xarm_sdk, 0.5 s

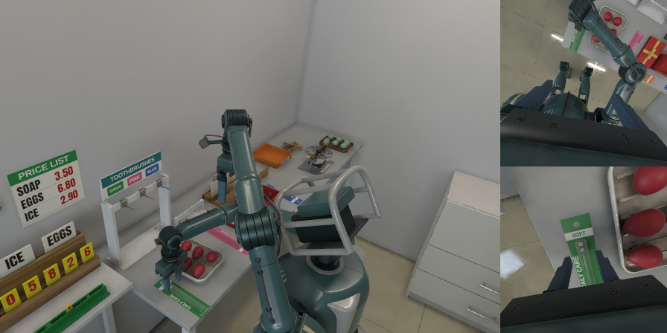R 518 10 43, 0 0 -100, -19 -98 0, 44. L 334 -43 477, 0 0 -100, 0 -100 0, 110. Base. Camera -9 734 1040, 31 -81 -50, -92 -39 8
right.set_servo_cartesian([518.2, 9.7, 43.5, -180.0, -0.2, -11.0])
right.set_gripper_position(343)
left.set_servo_cartesian([334.4, -43.2, 476.5, 179.8, -0.1, 0.1])
left.set_gripper_position(850)
base.move(0.0, 0.0, 0.0)

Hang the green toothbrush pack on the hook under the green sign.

right.set_servo_cartesian([512.5, 11.2, 41.7, -179.9, 0.0, -11.0])
left.set_servo_cartesian([334.5, -43.4, 476.4, 179.9, -0.1, 0.1])
base.move(0.0, -0.1, 0.0)
